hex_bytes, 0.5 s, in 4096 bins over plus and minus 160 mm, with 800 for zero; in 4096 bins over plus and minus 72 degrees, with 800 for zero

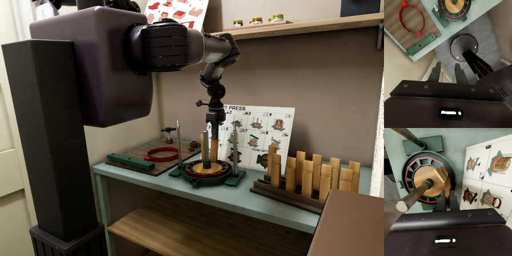R 87 333 1195, -6 100 2, 47 1 89, 8. L -220 15 1066, 0 100 0, 31 0 -95, 34. Base. Camera 495, -1 23 97, 100 5 0

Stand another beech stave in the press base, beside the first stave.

86F7F18CE8007AC807FFF7FA7F88017FD802800B0A800800800
